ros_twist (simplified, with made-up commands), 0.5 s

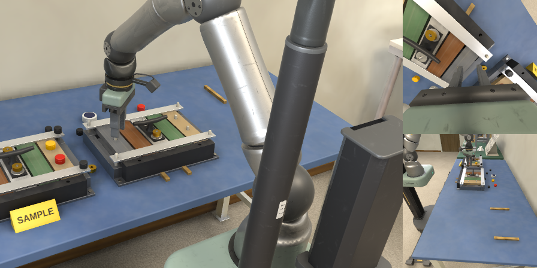R 523 107 894, 0 0 -100, -70 71 0, 32. Base. Camera -492 622 1592, 68 -52 -52, -55 -83 11

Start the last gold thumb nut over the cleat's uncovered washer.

twist: {linear: {x: -0.001, y: 0.125, z: -0.100}, angular: {x: -0.01, y: 0.00, z: 0.49}}
gripper: {position: 0.035}
cmd_vel: {linear: {x: 0.000, y: 0.000}, angular: {z: 0.000}}
